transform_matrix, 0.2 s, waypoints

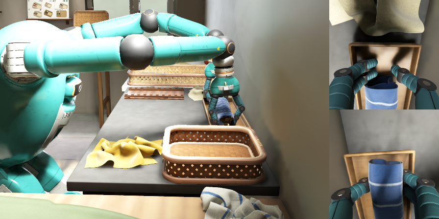R 677 -121 27, 9 -1 -100, -100 0 -9, 25, tips 0 -22 145, 12 20 146, -12 21 146. L 677 162 26, 9 -1 -100, 100 -1 9, 25, tips 0 22 146, 12 -20 147, -12 -20 147. Base. Camera 531 -1268 391, -4 96 -27, 100 4 0
right matrix: 0.001 -0.996 0.089 0.677 -1.000 -0.001 -0.005 -0.121 0.005 -0.089 -0.996 0.027; gripper: 0.025; thumb: 0.000 -0.022 0.145; index: 0.012 0.020 0.146; middle: -0.012 0.021 0.146
left matrix: 0.007 0.996 0.090 0.677 1.000 -0.006 -0.009 0.162 -0.009 0.090 -0.996 0.026; gripper: 0.025; thumb: 0.000 0.022 0.146; index: 0.012 -0.020 0.147; middle: -0.012 -0.020 0.147
base: 0.000 0.000 0.000

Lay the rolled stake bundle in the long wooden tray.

right matrix: 0.002 -0.996 0.089 0.677 -1.000 -0.002 -0.005 -0.129 0.006 -0.089 -0.996 0.027; gripper: 0.024; index: 0.012 0.019 0.146; middle: -0.012 0.021 0.147
left matrix: 0.006 0.996 0.090 0.676 1.000 -0.006 -0.009 0.170 -0.008 0.090 -0.996 0.026; gripper: 0.024; thumb: 0.000 0.021 0.145
